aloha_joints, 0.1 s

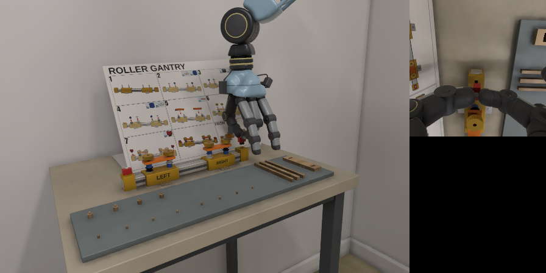R joints 64 63 40 81 -45 53 -141, 660 -505 65, 0 1 -100, -63 78 1, 3, tips 0 -15 158, 30 95 176, 0 11 160, -30 95 176. Torso joints 620. Camera 618 261 272, 18 -95 -26, -98 -17 -5
[1.116, 1.105, 0.700, 1.408, -0.792, 0.929, -2.458, 0.02, 0.000, -0.015, 0.158, 0.030, 0.095, 0.176, 0.000, 0.011, 0.160, -0.030, 0.095, 0.176, 0.620]

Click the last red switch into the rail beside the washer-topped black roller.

[1.113, 1.111, 0.696, 1.404, -0.795, 0.924, -2.457, 0.00, 0.000, -0.010, 0.156, 0.030, 0.095, 0.176, 0.000, 0.003, 0.156, -0.030, 0.095, 0.176, 0.620]
